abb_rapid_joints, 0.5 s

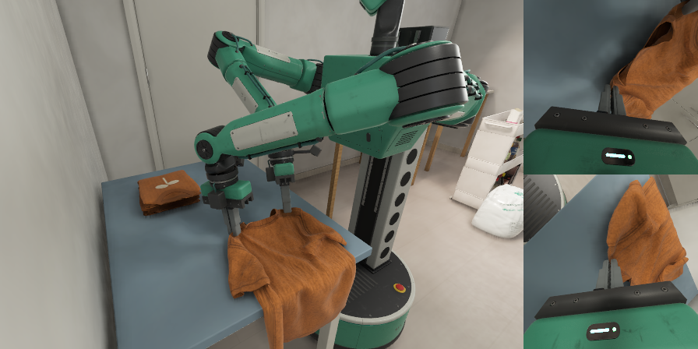R joints 108 9 -119 108 92 -39 128, 481 105 48, 8 36 -93, 50 79 35, 3. L joints 102 18 -119 81 -76 79 -91, 642 111 45, -6 18 -98, -50 85 19, 3. Torso joints 532. Base. Camera 845 564 433, -47 -76 -44, -85 52 0
T_ROB_R: MoveAbsJ [107.7,8.9,-119.2,108.1,91.6,-39.4,128.4], vmax, fine, tool0;
T_ROB_R: g_MoveTo 2.5;
T_ROB_L: MoveAbsJ [102.4,17.6,-118.7,81.4,-76.3,78.6,-91.5], vmax, fine, tool0;
T_ROB_L: g_MoveTo 3.0;
Set_torso [532.1];
Set_base [0.0,0.0,0.0];

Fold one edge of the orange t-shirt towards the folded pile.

T_ROB_R: MoveAbsJ [110.3,18.1,-122.8,115.4,90.4,-40.7,121.7], vmax, fine, tool0;
T_ROB_R: g_MoveTo 3.1;
T_ROB_L: MoveAbsJ [100.3,8.2,-116.2,74.9,-75.0,79.9,-91.6], vmax, fine, tool0;
T_ROB_L: g_MoveTo 3.2;
